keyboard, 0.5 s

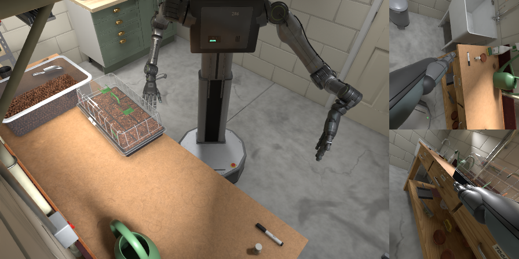R -263 1253 1407, 1 94 -35, 4 -35 -93, 35, tips 66 123 88, 32 170 115, 5 183 121, -21 172 116, -47 146 102. L 512 913 832, -94 31 -12, -32 -74 59, 32, tips 67 -124 89, 31 -166 121, 5 -181 124, -21 -172 116, -48 -146 102. Camera 2075, 1 73 69, 100 -1 0

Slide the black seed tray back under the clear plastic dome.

R> a25 f4 s20
